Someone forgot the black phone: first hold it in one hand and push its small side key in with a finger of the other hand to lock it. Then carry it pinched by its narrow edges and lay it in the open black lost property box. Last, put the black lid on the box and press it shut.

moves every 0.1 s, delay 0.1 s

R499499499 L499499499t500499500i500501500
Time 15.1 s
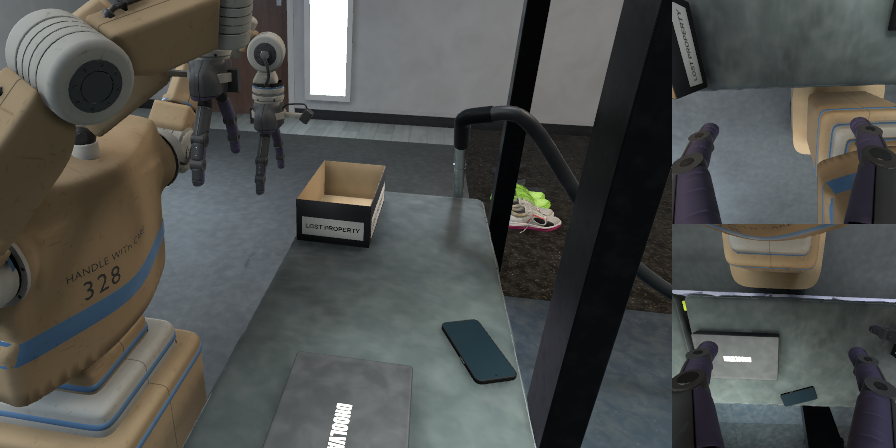C526 R458564433500600500517500599126t500426646i500574647e434523382 L470592492500600500484500401126t500575646i500426647e435522538

R500499498501501501500 L500499500499499500500t500488500i500512500
R501500497502503502500 L501500502498496501500t500491503i500514504
R504500495503506505500 L504503505495493502500t500497500i500503500
R507500493505509507500 L507505507493489503500t500500499i500502499
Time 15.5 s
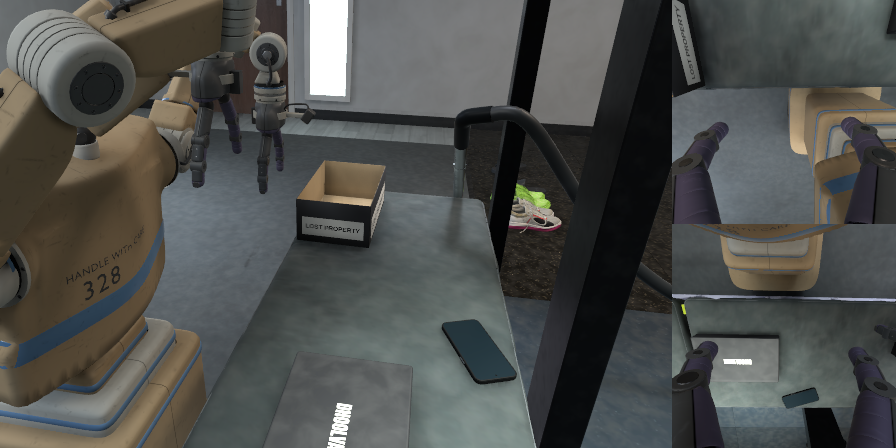C526 R458564432497600502519499598126t500426646i500574647e434523381 L470592493499600497487497401113t500566648i500437648e435522539

R509501491507511509500 L509506509491486503500t500500498i500499498e500513516
R508501490507512510500 L509506509490485503500t500498499i500501499e498514516
R509501489508513510500 L510507509490485504500t500497501i500504501e498516518
R510502489508513510500 L510508510490485504500t500484502i500524502e499516516
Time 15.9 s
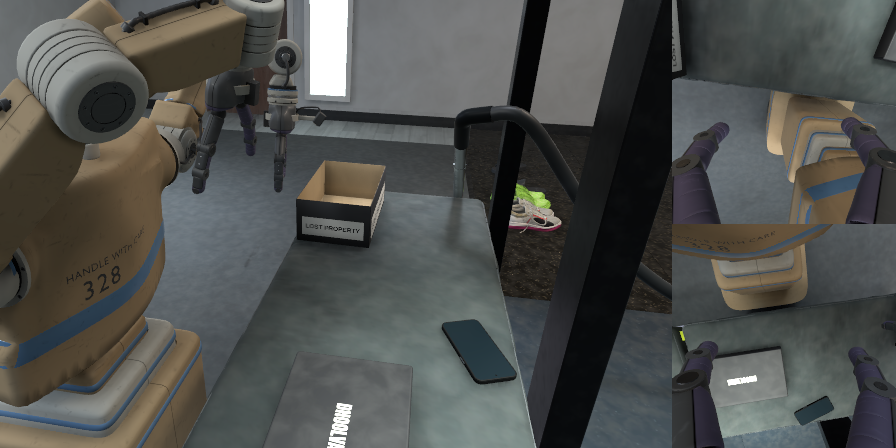C526 R462565429485598513536493593126t500426646i500574647e440525375 L474595496496598482508483402112t500565646i500437647e435528546

R509501489508512510500 L510507510490484504500t500498500i500500499
R508501490507512510500 L509507510490484504500t500491501i500512501
R509502490507512510500 L509507510491485503500t500507498i500489498
R509502490507512510500 L509507509491485503500e496518514
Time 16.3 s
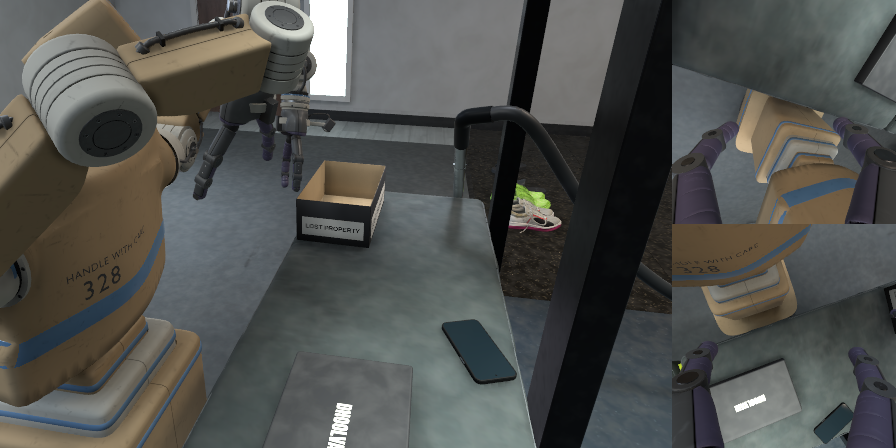C526 R467566426474593527554491584126t500426646i500574647e445528366 L479599501495594466532469410092t500556648i500448648e435537554

R509501489508513510500 L509507509490485504500e496519513
R508502489508513510500 L509507510490485504500
R509502489507512511500 L509508510490484504500
R508502490507512510500 L509507509490485503500e496523511
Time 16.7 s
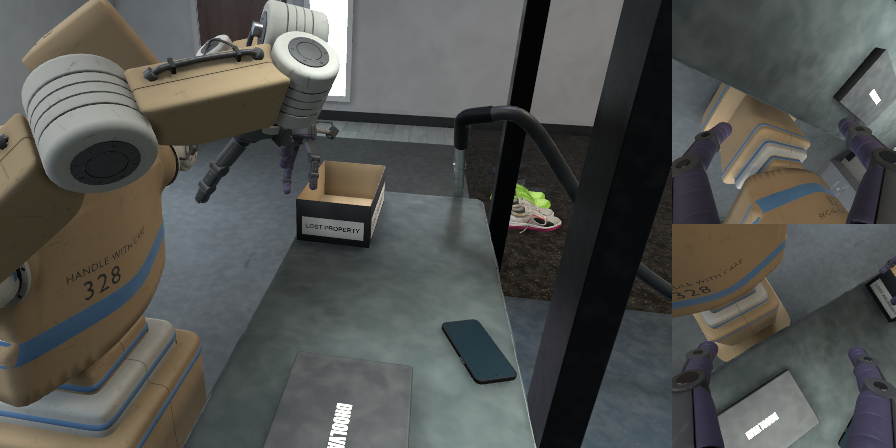C526 R471567422467584543570491571126t500426646i500574647e448531357 L484603505499587452553459425107t500563646i500439647e433547561

R508502490508513510500 L509507510491485504500e493521511
R508501489508513510500 L509507510491485504500e493521510
R508502490507512510500 L509507510491485504500e495526510
R508502491507511509500 L508507509491485503500e498532508
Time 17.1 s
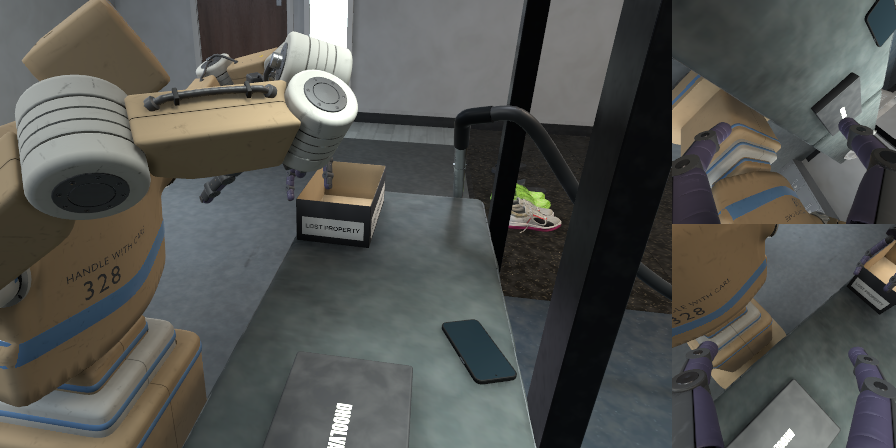C526 R475567418464573558583496556126t500426646i500574647e450534349 L488606509506579440570453446108t500563646i500439647e430558566

R507503491506511508500 L509507507491486504500e502534507
R507505490506512507500e493498484 L512508502492486505500
R508508489506514506500e486491482 L518510496493486506500
R510513488505516503500e479486479 L526511486494486508500e532537495
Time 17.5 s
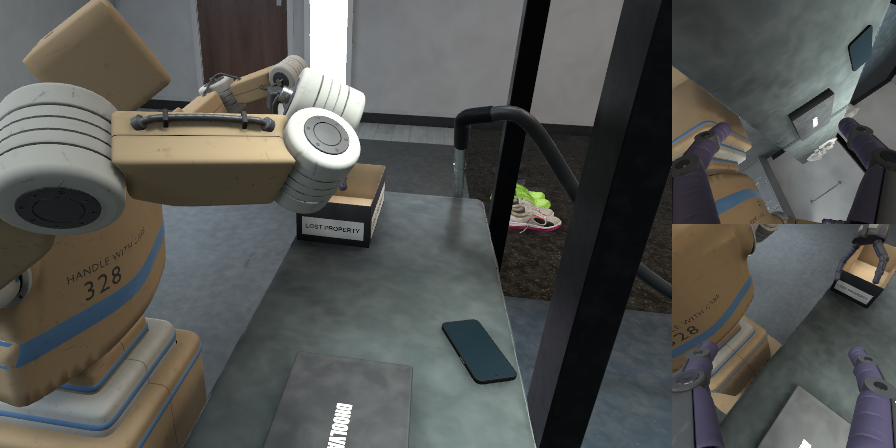C526 R479570415467563570591503540126t500426646i500574647e448534342 L494610511515572432582453469108t500563646i500439647e430570569

R511517488504517500500e476486477 L534512478495486510500e550546487
R511520488503518498500e478491477 L539513470496487511500e553535480
R511520487502518497500e481495478 L541513467496488511500e547519477
R510520488501518497500e485500480 L541511468496488510500e541509476
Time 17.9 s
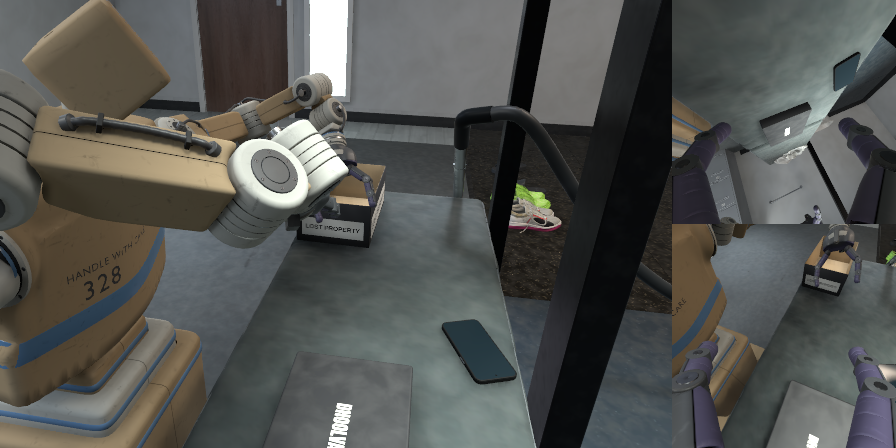C526 R485577411486558580599502517126t500426646i500574647e439529333 L510616501518568429593465489108t500563646i500439647e446584565

R510520489501518498500e488502481 L542511469496487510500e537503476
R511520488502518498500e492505483 L542512469496486511500e535499475
R511520488502518498500e494506484 L543512468496486511500e534496472
R510520488502518498500e496508485 L543512469496486511500e533496469
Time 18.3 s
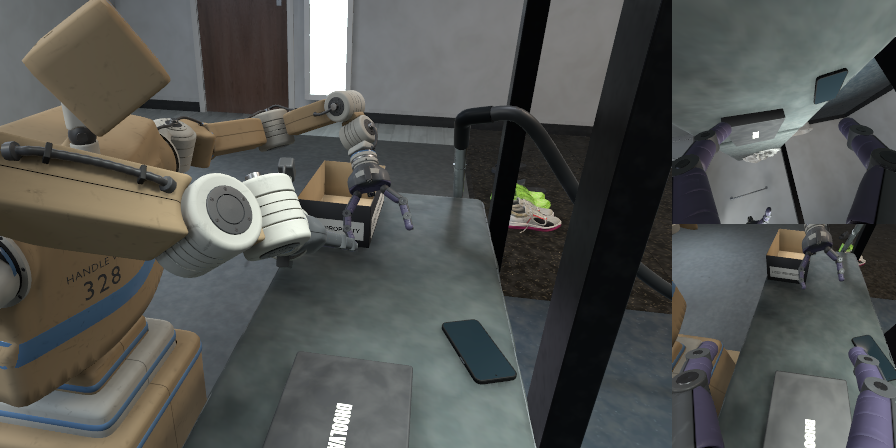C526 R491586406509555583600499490126t500426646i500574647e433529324 L528621488519567428598481509108t500563646i500439647e462586555

R510519489502517498500e498510486 L542512470496487510500e532498465
R511520489503518498500e500513486 L542513469496487510500
R511520490503518498500e503516486 L539513467497487509500
R511520490502518499500e505518486 L536514464499488507500
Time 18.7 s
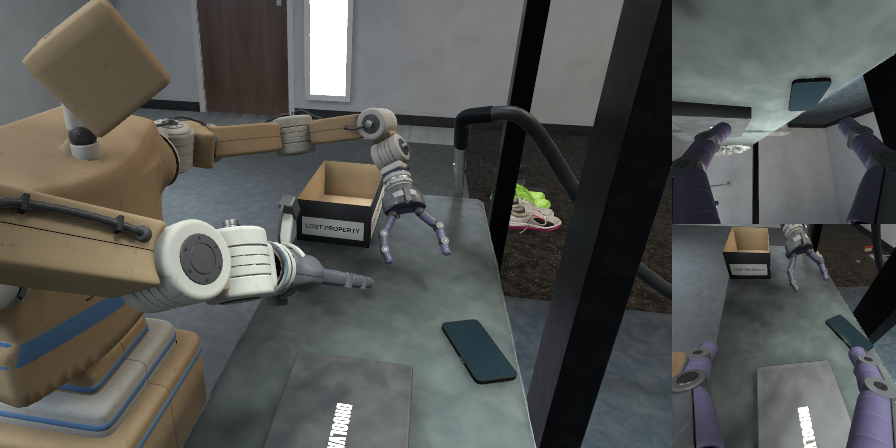C526 R496596401531551580594497465126t500426646i500574647e431533317 L546627475521566428596498527108t500563646i500439647e477584540

R511520490502518499500e506519487 L531516460502490505500
R511519489502517498500e508520489 L525518457505493502500
R510519490503517498500e510521491 L520520455507494500500
R510519491503517498500e512523493 L518521455507494500500
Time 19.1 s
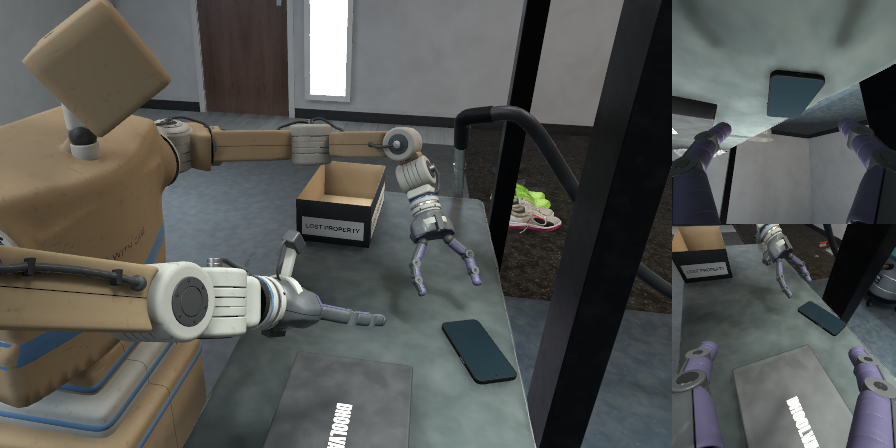C526 R502605397552548571582497442126t500426646i500574647e432541311 L559635458525570433592504538108t500563646i500439647e487583518

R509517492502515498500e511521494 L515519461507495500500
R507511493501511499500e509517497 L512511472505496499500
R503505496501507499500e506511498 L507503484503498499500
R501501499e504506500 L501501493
